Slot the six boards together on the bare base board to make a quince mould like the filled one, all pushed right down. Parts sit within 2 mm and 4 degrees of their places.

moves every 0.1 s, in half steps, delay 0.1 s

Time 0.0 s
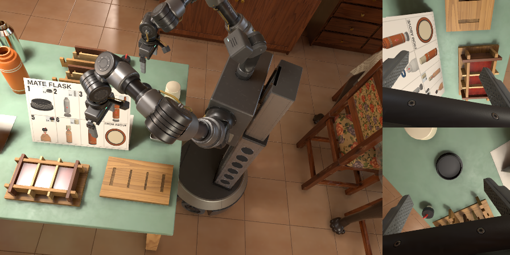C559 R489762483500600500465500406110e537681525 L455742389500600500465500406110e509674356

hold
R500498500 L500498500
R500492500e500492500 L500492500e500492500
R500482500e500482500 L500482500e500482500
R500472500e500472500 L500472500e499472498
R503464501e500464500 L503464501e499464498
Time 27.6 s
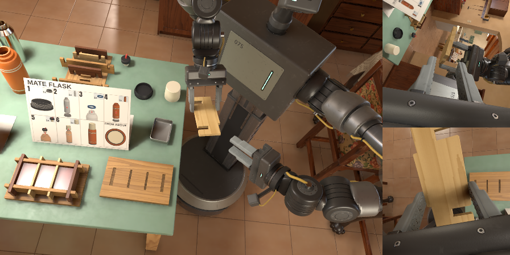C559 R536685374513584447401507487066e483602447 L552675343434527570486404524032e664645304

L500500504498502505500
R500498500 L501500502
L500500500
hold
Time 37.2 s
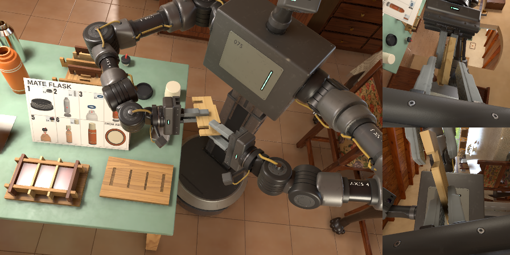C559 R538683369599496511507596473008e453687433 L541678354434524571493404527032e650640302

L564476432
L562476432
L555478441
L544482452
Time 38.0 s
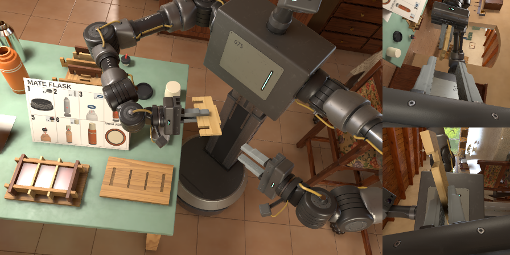C559 R539683369599496511507596473008e453687433 L558672336434524571493404527032e670645306

hold
L498500501
hold
R498504501 L500500500
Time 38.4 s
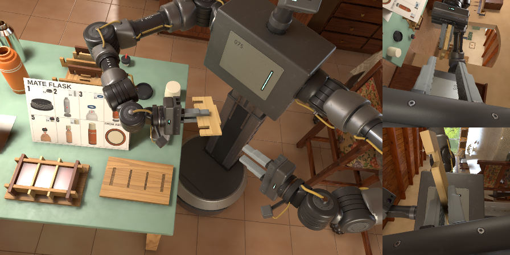C559 R539683369599496511507596473008e453687433 L558672335434524571493404527032e670645306

R492526501500502506500
R484550502498504511500
R475566503496508518500
R474570505493512522500
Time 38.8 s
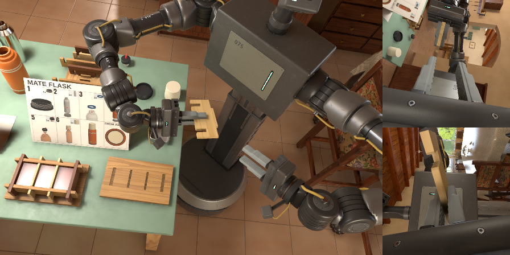C559 R537689369600501510502596472008e452686434 L559672335434524571493404527032e670645306

R475566507490514525500
R475562507490514525500e485460529
R475562507493512526500e487458522
R473568508498512529500
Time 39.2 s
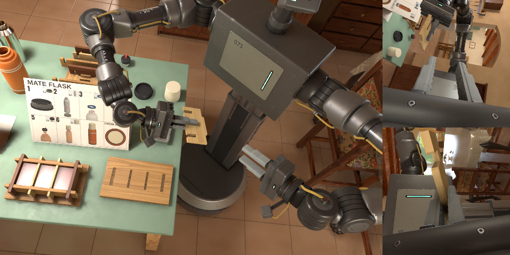C559 R532702370599517500484593468008e449680439 L558672335434524571493404527032e670645306

R473570508501510532500
R471568508504508533500
R470566507504508533500
R472566506505508532500
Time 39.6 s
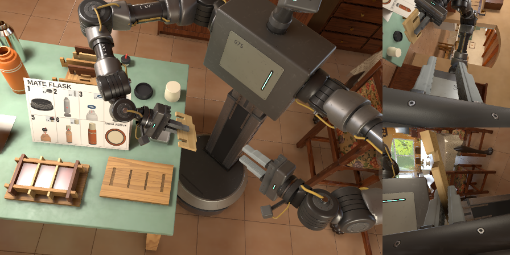C559 R526715371593537494463588470008e448672442 L558672335434524571493404527032e670645306

R474566503507508531500
R473564501508506533500
R472564500508506533500
R471562498510506533500
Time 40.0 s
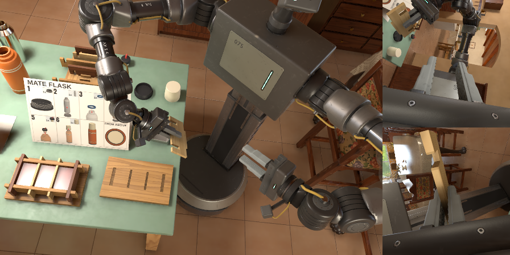C559 R521728372583556492444579476008e449667441 L558672335434524571493404527032e670645306

R473562495510506533500
R473562495510506533500e519476465
R472562493511506534500
R472560493511508534500
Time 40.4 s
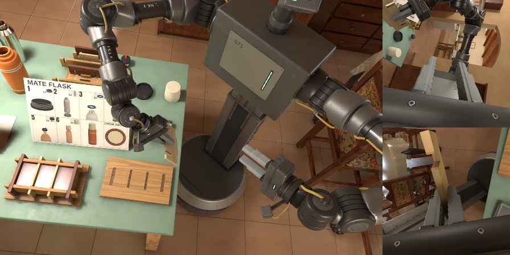C559 R515742371566575493426565484008e453662434 L558672335434524571493404527032e670645306

R471558491510508533500
R471560491510508533500
R471562489510508533500
R471562489510508533500
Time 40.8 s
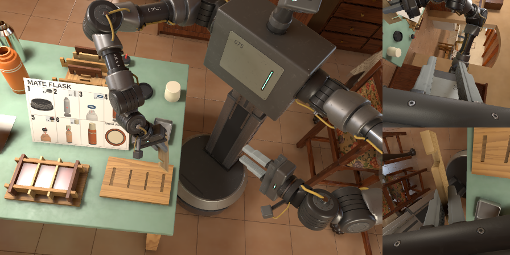C559 R510752369551586495414550491008e456661428 L558672335434524571493404527032e670645306

R472564489508508533500
R472566489508508533500
R472566487506508534500
R468570488506510534500e544520446
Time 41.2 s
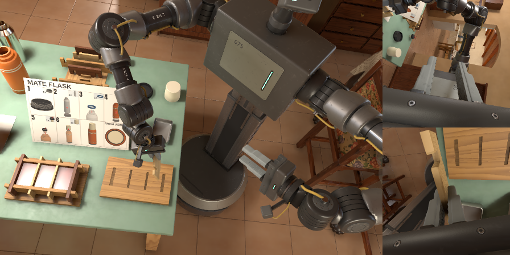C559 R504764367531595498405531499008e462663418 L558672335434524571493404527032e670645306

R469576486504510533500
R469582486504510533500e538554454
R474590488502508529500e532574460
R480600492501506525500e533584469
